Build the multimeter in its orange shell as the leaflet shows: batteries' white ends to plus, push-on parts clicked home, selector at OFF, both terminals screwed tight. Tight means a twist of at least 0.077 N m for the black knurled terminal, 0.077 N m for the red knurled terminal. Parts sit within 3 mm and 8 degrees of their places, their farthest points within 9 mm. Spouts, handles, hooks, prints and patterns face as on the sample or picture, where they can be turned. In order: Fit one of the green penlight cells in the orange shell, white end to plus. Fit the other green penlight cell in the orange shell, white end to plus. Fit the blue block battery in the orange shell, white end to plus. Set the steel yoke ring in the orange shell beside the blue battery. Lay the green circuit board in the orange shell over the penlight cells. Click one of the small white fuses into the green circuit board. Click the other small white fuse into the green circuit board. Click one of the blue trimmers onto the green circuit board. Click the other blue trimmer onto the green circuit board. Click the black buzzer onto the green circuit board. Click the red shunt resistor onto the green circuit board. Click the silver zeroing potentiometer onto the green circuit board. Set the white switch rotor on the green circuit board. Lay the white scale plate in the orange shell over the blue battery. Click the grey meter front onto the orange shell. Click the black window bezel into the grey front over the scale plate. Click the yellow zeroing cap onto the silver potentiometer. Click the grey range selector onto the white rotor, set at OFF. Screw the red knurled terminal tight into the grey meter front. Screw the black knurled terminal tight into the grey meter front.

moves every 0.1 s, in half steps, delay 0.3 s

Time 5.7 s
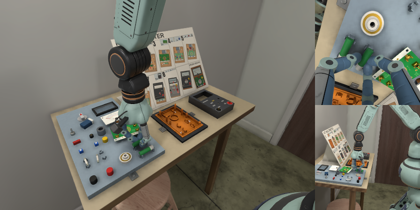C534 R483594346500600500441500581007t500479646i506504646m494504646e514455320

R538494516501572504500
R538498516501574504500
R538500516501574502500
R540502516501574502500
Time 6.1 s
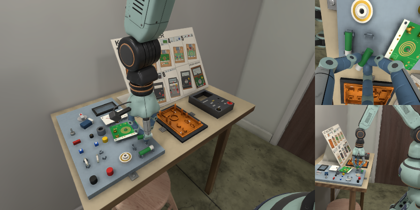C534 R489591349499600501480499598007t500479646i506504646m494504646e519451319

R538502516501572504500
R538500518499574504500
R540500517499572504500
R538502516499572504500
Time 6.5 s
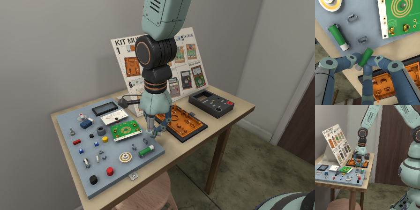C534 R498591352497600503535498594007t500479646i506504646m494504646e523450321

R538502516499572504500
R538502516499572504500
R538500516499572504500
R540500516498572505500
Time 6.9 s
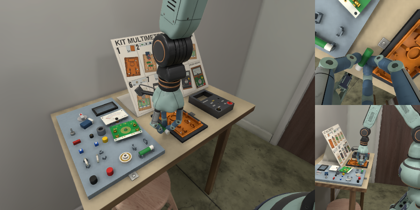C534 R506591356496600504579501561007t500479646i506504646m494504646e528449323

R540502517498572505500
R538502516498572505500t500512495i489492493m511492493
R538504516498572507500
R538506516498572507500
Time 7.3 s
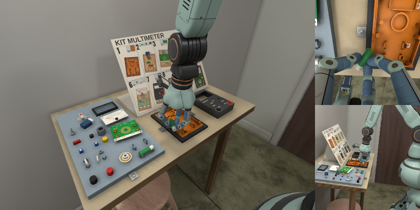C534 R515591360494600506599505510007t500479646i506504646m494504646e533449325

R538510516498572507500
R535516515496572508500
R530522513496568506500
R518522508498552505500
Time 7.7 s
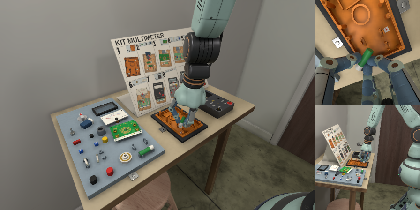C534 R523592363493599508590510457008t500480646i506504646m494504646e537449327

R508518504499532503500
R502510499501516502500
hold
hold
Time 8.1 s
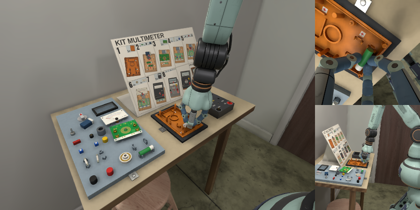C534 R528596366492599508562512422008t500480646i506504646m494504646e540452332

hold
R499500498
R499500496498498501500
R499502496
R499506498
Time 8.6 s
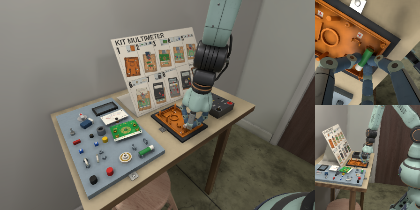C534 R528597366492599509559512420008t500480646i506504646m494504646e540452333

R499508498
R500508500
R500508500t500511495i487493492m513492491
R500498500
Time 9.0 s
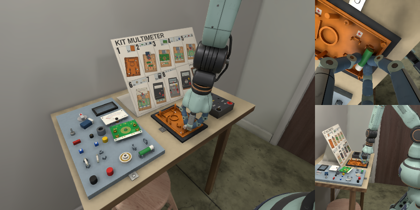C534 R528598365491599508559512420008t500480646i506504646m494504646e540453333

hold
hold
hold
R500500500
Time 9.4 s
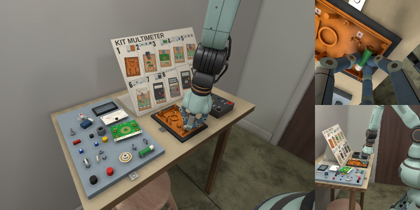C534 R528599365491599508559512420007t500479646i506504646m494503646e539453334

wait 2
R500498500
R500496500
R502496499
hold
Ri488492492m512493492
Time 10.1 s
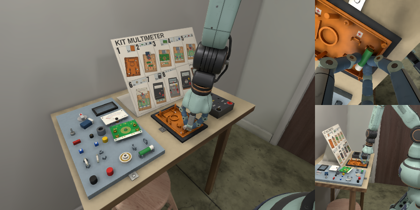C534 R528598365491599508559512420007t500479646i506504646m494504646e539453334

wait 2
R500500500499498498500
R499500498501498497500
R497504499
R499508498
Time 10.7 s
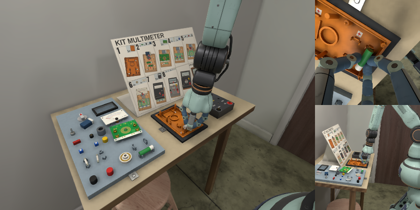C534 R528598365491599508559512420007t500479646i506504646m494504646e540453333

R500512500
R500500500
hold
hold
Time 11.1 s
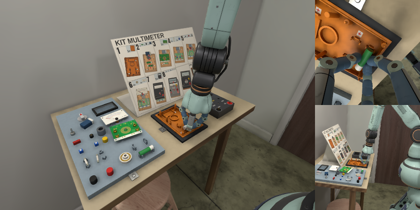C534 R528599365492599509560512421007t500479646i506503646m494503646e539453333

R500500500
hold
hold
R500496500
